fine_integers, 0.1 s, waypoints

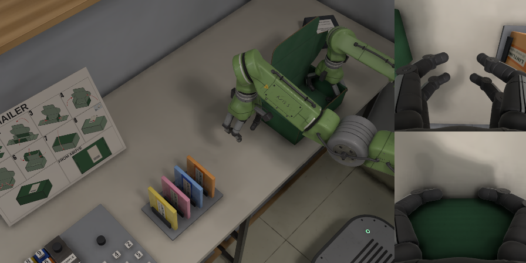R 529 -124 0, 0 1 -100, -100 -3 0, 48, tips 19 -32 131, 18 32 131, -18 33 130, -18 -32 130. L 534 307 168, 0 -1 -100, -2 100 -1, 42, tips 19 32 146, 18 -26 145, -18 -25 145, -18 25 145. Base. Camera 23 961 1237, 44 -41 -80, -68 -73 0
52884,-12372,27,-22405,21834,117,4784,1856,-3155,13056,1842,3229,13058,-1842,3261,13024,-1842,-3236,13036,53407,30681,16839,364,-31384,137,4217,1852,3245,14581,1842,-2572,14536,-1842,-2457,14515,-1842,2456,14488,0,0,0

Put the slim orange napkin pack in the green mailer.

52602,-12411,-1202,-22347,22085,60,4823,1855,-3246,13123,1842,3282,13098,-1842,3561,13537,-1842,-3919,13456,53943,34735,17267,361,-31388,70,5228,1853,3466,14675,1842,-3439,14693,-1842,-3358,14672,-1842,3357,14698,2,-16,0
